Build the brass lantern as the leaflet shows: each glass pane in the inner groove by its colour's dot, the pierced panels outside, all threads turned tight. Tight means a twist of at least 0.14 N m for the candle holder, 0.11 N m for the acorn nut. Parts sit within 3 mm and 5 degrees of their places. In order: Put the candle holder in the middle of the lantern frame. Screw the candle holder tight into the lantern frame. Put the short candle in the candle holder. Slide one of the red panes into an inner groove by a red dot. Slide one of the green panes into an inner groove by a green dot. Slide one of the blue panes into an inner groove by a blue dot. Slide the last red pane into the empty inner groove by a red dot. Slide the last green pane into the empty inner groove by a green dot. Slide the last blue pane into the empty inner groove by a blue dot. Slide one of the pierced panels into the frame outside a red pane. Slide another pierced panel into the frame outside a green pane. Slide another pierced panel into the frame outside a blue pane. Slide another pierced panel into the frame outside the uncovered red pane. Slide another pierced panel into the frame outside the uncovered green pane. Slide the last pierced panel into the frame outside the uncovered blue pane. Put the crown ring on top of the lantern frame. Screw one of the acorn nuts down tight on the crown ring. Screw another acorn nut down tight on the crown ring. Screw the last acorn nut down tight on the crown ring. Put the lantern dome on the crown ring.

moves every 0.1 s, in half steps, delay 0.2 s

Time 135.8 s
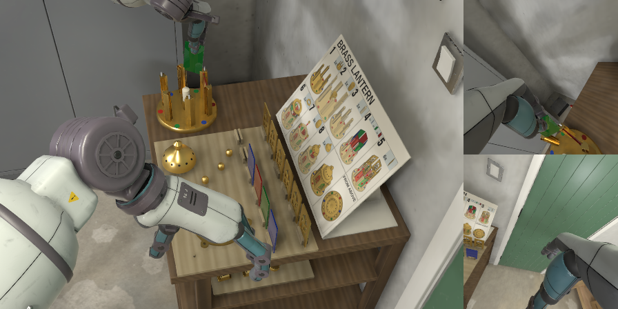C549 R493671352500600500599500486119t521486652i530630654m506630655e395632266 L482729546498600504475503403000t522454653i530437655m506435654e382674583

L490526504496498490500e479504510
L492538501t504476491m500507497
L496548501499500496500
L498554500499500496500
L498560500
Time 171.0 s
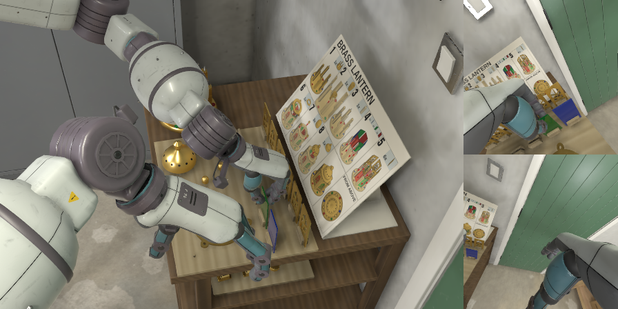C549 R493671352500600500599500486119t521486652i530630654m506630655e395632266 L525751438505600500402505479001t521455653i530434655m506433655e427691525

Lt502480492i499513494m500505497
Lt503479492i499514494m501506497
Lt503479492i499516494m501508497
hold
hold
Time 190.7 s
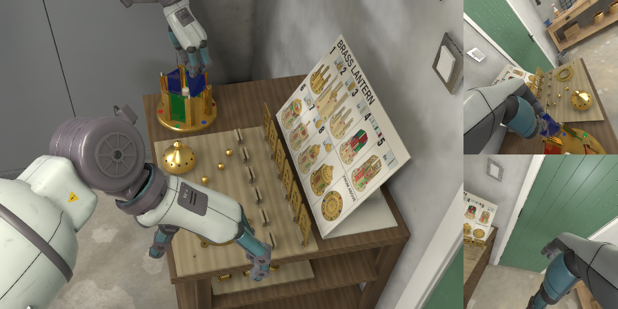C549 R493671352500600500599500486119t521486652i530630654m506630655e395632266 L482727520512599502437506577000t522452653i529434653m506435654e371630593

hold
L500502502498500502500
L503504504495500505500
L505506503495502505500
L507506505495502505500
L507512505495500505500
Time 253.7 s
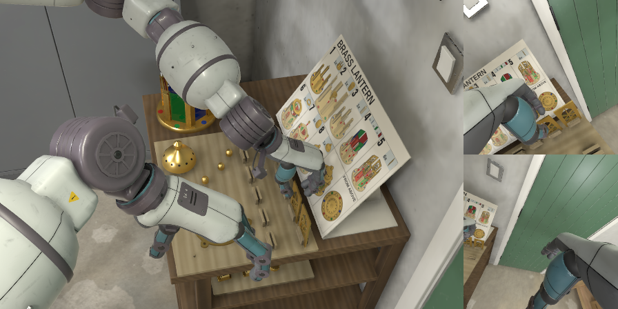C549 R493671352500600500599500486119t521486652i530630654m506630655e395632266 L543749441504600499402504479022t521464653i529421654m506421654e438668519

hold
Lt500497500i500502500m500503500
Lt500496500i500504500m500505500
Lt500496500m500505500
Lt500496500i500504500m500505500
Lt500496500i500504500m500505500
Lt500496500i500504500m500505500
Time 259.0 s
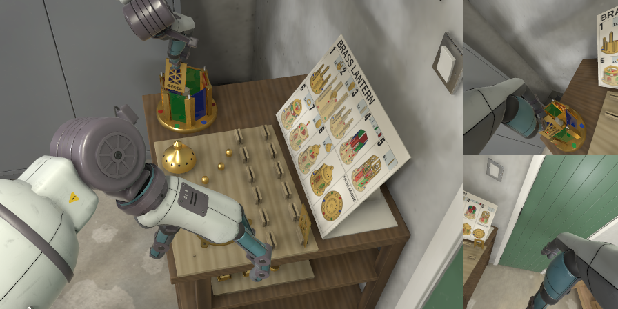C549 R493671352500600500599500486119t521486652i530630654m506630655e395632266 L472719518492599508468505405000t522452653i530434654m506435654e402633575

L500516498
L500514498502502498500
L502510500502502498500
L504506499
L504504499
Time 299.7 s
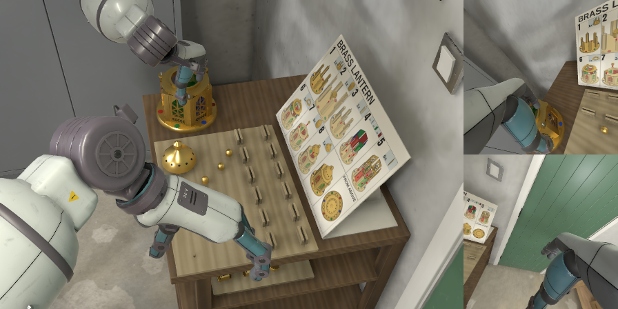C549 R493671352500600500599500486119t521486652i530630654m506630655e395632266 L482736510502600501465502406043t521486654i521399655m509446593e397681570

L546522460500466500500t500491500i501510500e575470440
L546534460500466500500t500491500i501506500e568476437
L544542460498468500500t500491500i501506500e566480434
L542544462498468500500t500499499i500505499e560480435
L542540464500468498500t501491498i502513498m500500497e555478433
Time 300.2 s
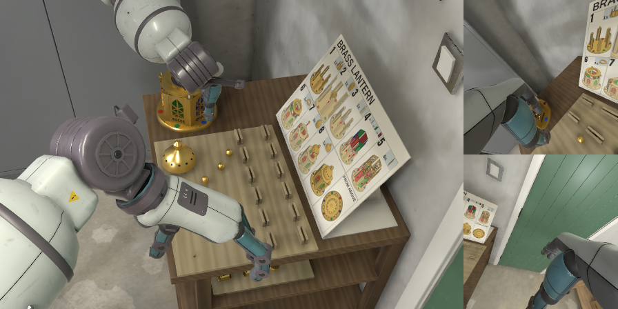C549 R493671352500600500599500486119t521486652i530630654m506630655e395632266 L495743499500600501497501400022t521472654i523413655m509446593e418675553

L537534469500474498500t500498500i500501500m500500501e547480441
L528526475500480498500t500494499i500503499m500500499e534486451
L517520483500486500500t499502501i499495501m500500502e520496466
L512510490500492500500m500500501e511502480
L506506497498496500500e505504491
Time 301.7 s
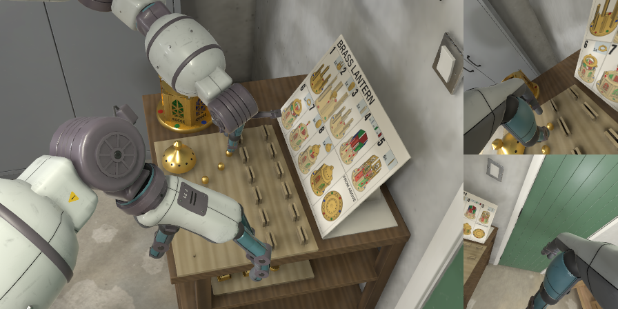C549 R493671352500600500599500486119t521486652i530630654m506630655e395632266 L504763490500600500522500402018t521469654i523416655m509446593e429676535

L498536500
L500522500
L500512498
hold
hold
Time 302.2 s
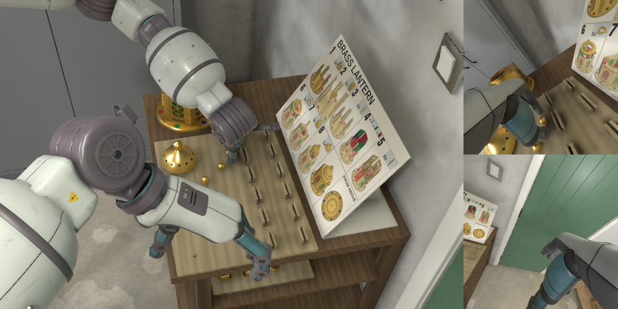C549 R493671352500600500599500486119t521486652i530630654m506630655e395632266 L504770490500600499522499402018t521469654i523416655m509446593e429680533

hold
Lt500495500i500503500
Lt500494500i500504500
Lt500494500i500504500
Lt500495500i500505500
Lt500495500i500505500
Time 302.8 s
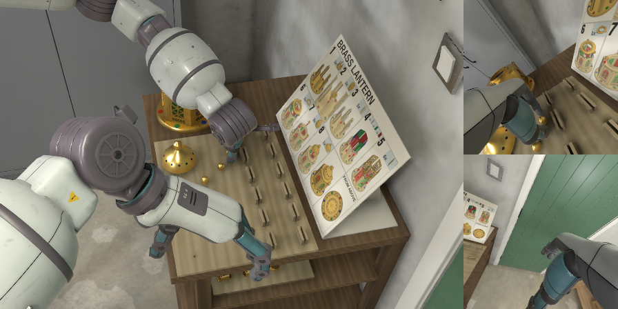C549 R493671352500600500599500486119t521486652i530630654m506630655e395632266 L504770490500600499522499402010t521463654i523420655m509446593e429680533

Lt500495500i501505500
Lt500495500i501505500
Lt500498499i500502499
Lt501495498i501505498m500500497
Lt501494498m500501496
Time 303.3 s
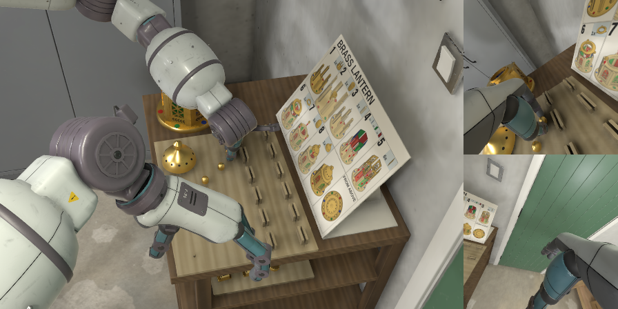C549 R493671352500600500599500486119t521486652i530630654m506630655e395632266 L504770490500600499522499402004t521459654i524424655m509446593e429680533

Li501505499m500501496
Lm500500496
Lm500500496
Lm500500496
hold
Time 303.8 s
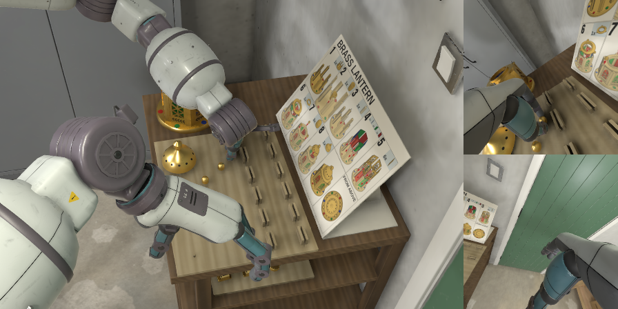C549 R493671352500600500599500486119t521486652i530630654m506630655e395632266 L504770490500600499522499402003t522458653i524424655m509446586e429680533

L500490500m500500496
L500472500
L495454507500502500500
L486442515500504500500m500499499e492466536
L473434529500506500500e483458554
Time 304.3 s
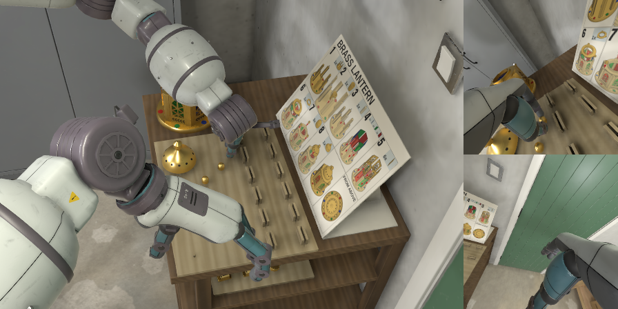C549 R494671352500600500599500486119t521486652i530630654m506630655e395632266 L504764490500600499521499402003t522458653i524424655m509446582e428678535

L459428542500510500500e474450570
L452426551500512502500e473426576
L452424551500512502500e476404571
L452432551498510502500e471406564
L450452549499510504500e460436560
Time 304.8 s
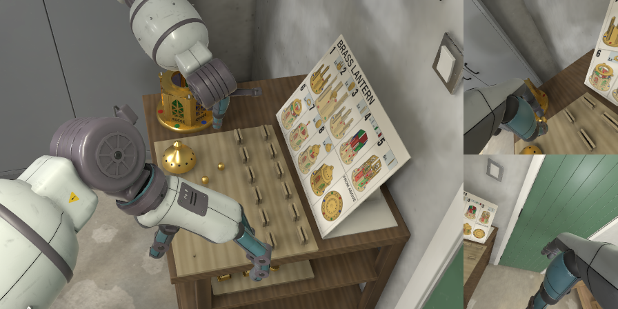C549 R493671353500600500599500486119t521486652i530630654m506630655e395632266 L493745501502600500512500401003t522458653i524424655m509445581e422660553

L452470549501512504500e453464557
L452488551500512502500e451480555
L459496544498510502500e456488548
L471498531500506502500e469492532
L483498517
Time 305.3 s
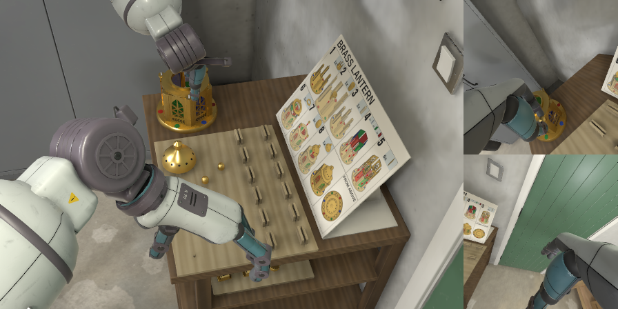C549 R493671352500600500599500486119t521486652i530630654m506630655e395632266 L480737514501600499501499400003t522458653i524424655m509445581e410649569

L495498505500500500500
hold
hold
hold
hold
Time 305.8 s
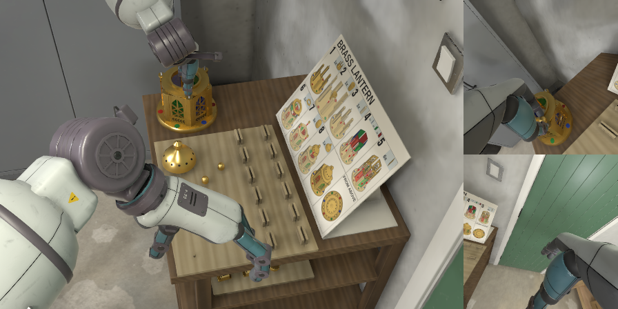C549 R493671352500600500599500486119t521486652i530630654m506630655e395632266 L478737516501600499500499400003t522458653i524424655m509445581e408649571

L498510502
L498520502500502500500
L500520502
L500514502
L500508500
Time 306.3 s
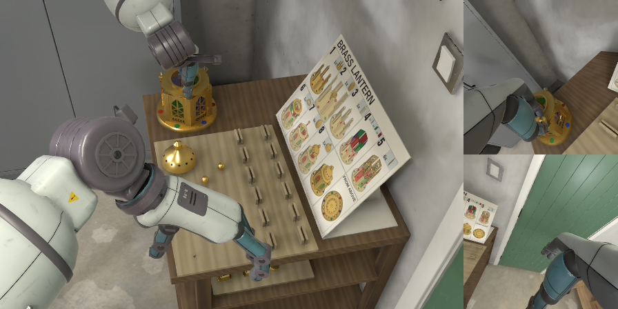C549 R493671352500600500599500486119t521486652i530630654m506630655e395632266 L478741516500600499499499400003t522458653i524424655m509445581e407651571

hold
hold
hold
L500504500
L500508500
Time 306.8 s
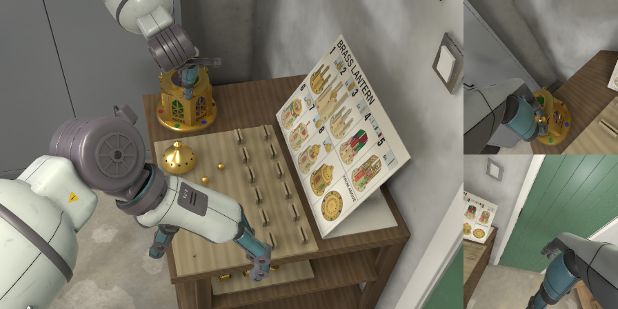C549 R493671352500600500599500486119t521486652i530630654m506630655e395632266 L478741516501600499499499400003t522458653i524424655m509445581e407651571

hold
hold
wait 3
L500502502500502500500t502490497i501508497
L498502502500504500500t502486496i501513496m500500499
L498500502500508500500
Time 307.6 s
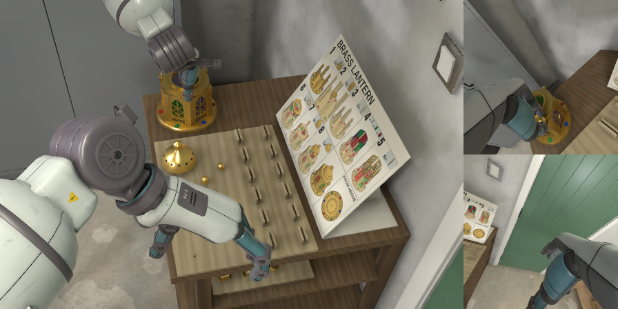C549 R493671352500600500599500486119t521486652i530630654m506630655e395632266 L478742516500600499499499400003t522459653i524425654m509445581e407652570

L500500502500514500500t502485496m500499498
L500500502500526500500e490484512
L500502502500538500500
L500502502500554500500
L498500502498570500500e454470539
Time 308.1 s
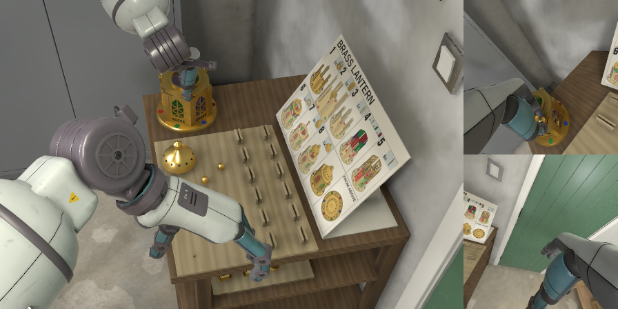C549 R493671352500600500599500486119t521486652i530630654m506630655e395632266 L478742516500600500479500402003t522458653i524426654m509444579e405649573

L499500504498586500500
L501500504498600498500e421464557
L500500502498608498500
L500500502498608498500e415466549
L500500502496602499500
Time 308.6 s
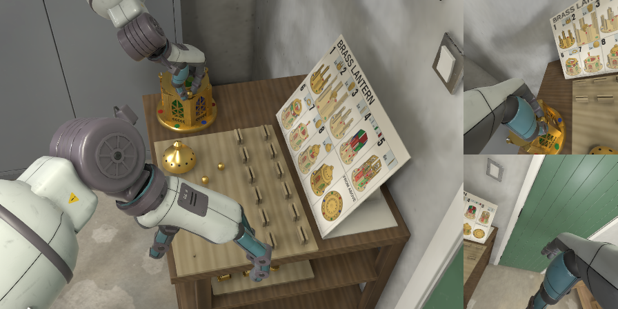C549 R493671352500600500599500486119t521486652i530630654m506630655e395632266 L478742516499600501414500450003t522459654i524426654m509444579e389641585

L500500502496598499500e451454523
L500500500496590501500
L500500500496578501500e515418483
L500500502496554499500
L502498502498532498500
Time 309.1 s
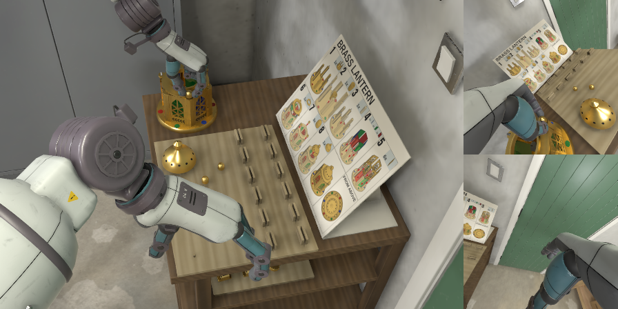C549 R493671352500600500599500486119t521486652i530630654m506630655e395632266 L478742516500600501404500528003t522458653i524425655m509444579e381625588

L500500500498522500500
L500500500498518502500e539442465
L500500500500518502500e530458472
L500500500500518502500e516480485
L500500500500518500500
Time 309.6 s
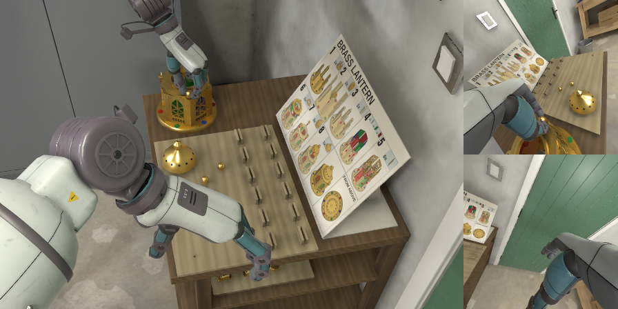C549 R493671352500600500599500486119t521486652i530630654m506630655e395632266 L478742516501600499415501553003t522458653i524425655m509444579e388612582

L502500498500522500500
L501500496500530500500
L499500496498534500500
L499500496498538500500
L499500496498548502500
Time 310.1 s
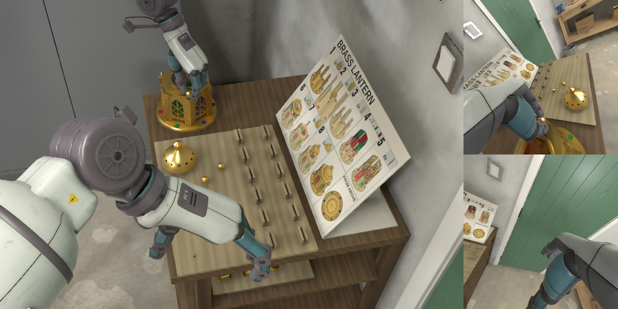C549 R493671352500600500599500486119t521486652i530630654m506630655e395632266 L479742516501600500429501571003t522458654i524426655m509444579e383626587

L499500494498560500500
L499500496498570500500
L499500496498580500500
L499500496500588502500e564534462
L499500496500596502500e581516451
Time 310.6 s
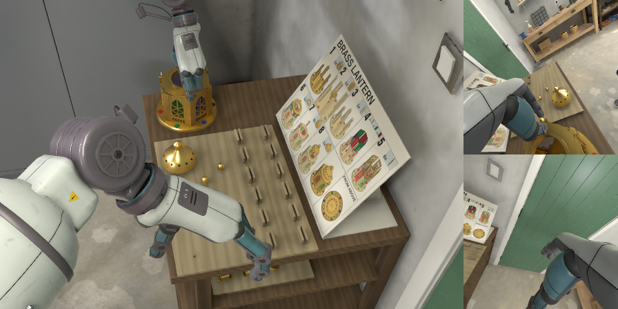C549 R493671353500600500599500486119t521486652i530630654m506630655e395632266 L479742516501600499484501599003t521459654i524426654m509444579e385645587

L499500496502602502500
L497500496502604502500e588506434
L497500496502606502500
L497500496504608501500e581490429
L495500497506608501500e577472432
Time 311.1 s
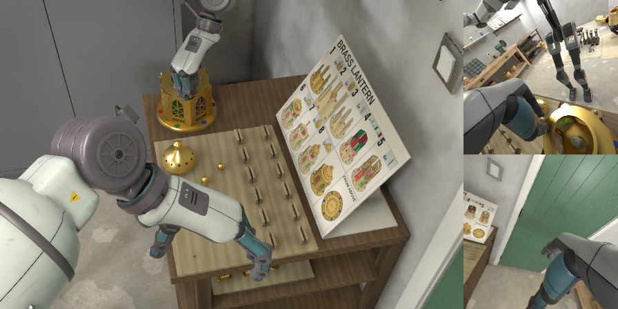C549 R494671352500600500599500486119t521486652i530630654m506630655e395632266 L478742516502600497571501570003t522459654i524426654m509444579e405649572

L498498498506606501500e564464438
L498500500507582503500
L498498500504548501500
L498500500504530499500
L498500500504524499500e512486488
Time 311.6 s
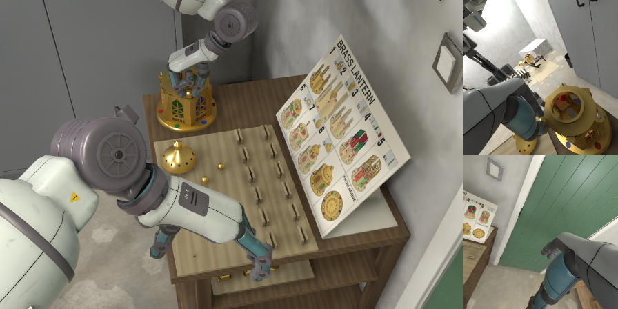C549 R494671352500600500599500486119t521486652i530630654m506630655e395632266 L478743515500600498600500497004t523459654i524427654m509444579e418644561

L498498500504516499500t499484495i502510497
hold
hold
hold
L499498504502498500500t499486496i501509497
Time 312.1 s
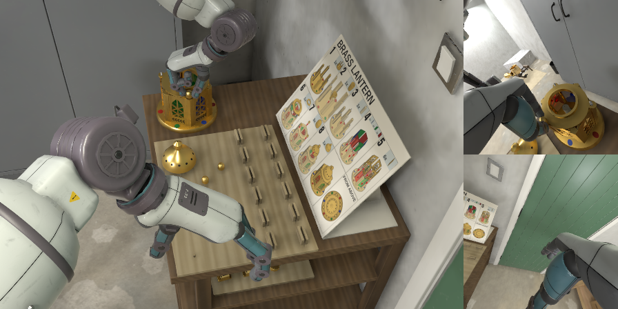C549 R494671352500600500599500486119t521486652i530630654m506630655e395632266 L478743515500600499599500485003t523459654i525426654m509444579e419642559

L501498504502494498500t500494498i500504499
L501496504502486498500t501500500i500499500
L501494504502478500500t501501500
L500496502502462500500t501501500
L500500502500444500500t501501500i500499500e481508520
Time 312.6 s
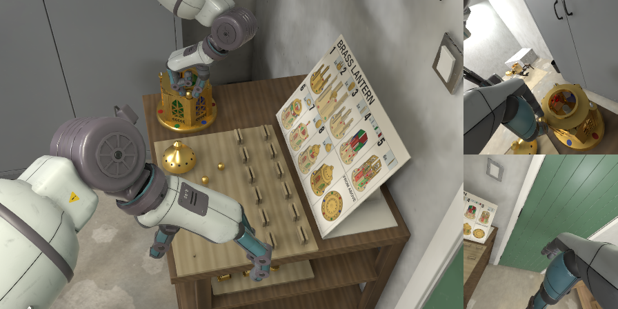C549 R493671352500600500599500486119t521486652i530630654m506630655e395632266 L478742516501600499600499493005t522460654i524425655m509444579e418643560

L502502502500420500500t501502500i500498500
L503500504500402498500t501505500i500496500e452512549
L501502504500394498500t500504500
L501498504498392498500i499498500m500501504e425504568
L498500502498392498500t499500499m500500507
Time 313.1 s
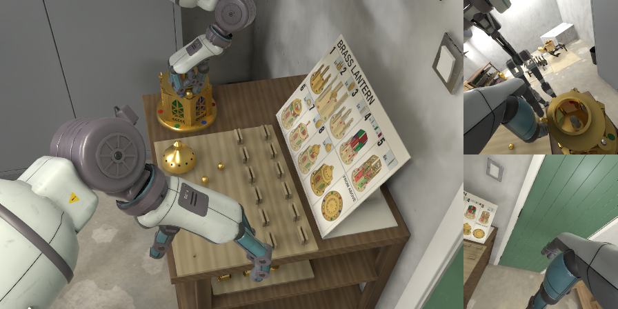C549 R494671352500600500599500486119t521486652i530630654m506630655e395632266 L479742516501600501575499566012t523465654i524422655m509444579e408646570

L500498502498392498500i499499500m500500507e410492567
L500500502497396496500t498499500m500500503
L499500504497402496500m500500503e418474551
L496502503497410496500
L498498502497418496500m500500503e450454527
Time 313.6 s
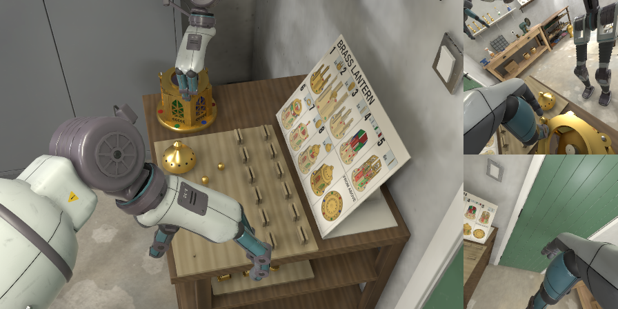C549 R493671352500600500599500486119t521486652i530630654m506630655e395632266 L479742516499600501486499599009t521462653i523420655m509445587e387642585

L498500500497430496500t501503500
L500500500499440496500m500500502
L500500500500452498500m500501502e512420486
L500500500500468498500
L500500500500478498500
